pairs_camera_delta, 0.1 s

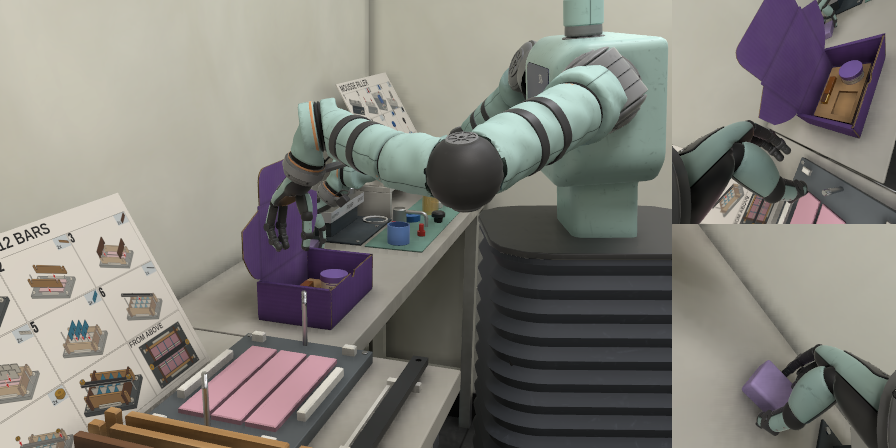R -67 47 1777, 0 96 27, -98 -6 20, 35, tips 13 6 104, 13 71 105, 6 36 62. L -67 30 1233, 9 99 9, 71 0 -70, 38, tips 13 -14 105, 18 -64 106, 3 -65 106. Base. Camera 1335, -1 -96 -26

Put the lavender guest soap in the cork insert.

R: position x=+0 y=+0 z=+0 grip=-5 thumb thumb_x=+0 thumb_y=+4 thumb_z=+0 index index_x=+0 index_y=-5 index_z=+0 middle middle_x=+0 middle_y=+0 middle_z=+0 | L: position x=+0 y=+0 z=+0 grip=+1 thumb thumb_x=+0 thumb_y=+0 thumb_z=+0 | base forward=+0 left=+0 turn_left=+0.0
